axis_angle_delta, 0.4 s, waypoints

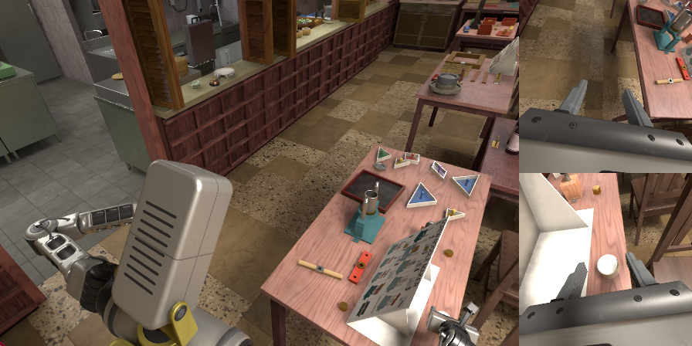R 561 -537 79, 79 0 -62, 0 -100 0, 65. L 454 287 255, 76 -20 -62, -25 -97 0, 60. Base. Camera -106 -330 1009, 68 43 -60, 50 -87 -6

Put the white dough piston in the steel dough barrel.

right position: 1.8 0.1 -3.5; rotation: 0.77 0.60 0.21 0.1
left position: 0.0 0.0 0.0
base: 0.0 0.0 0.0
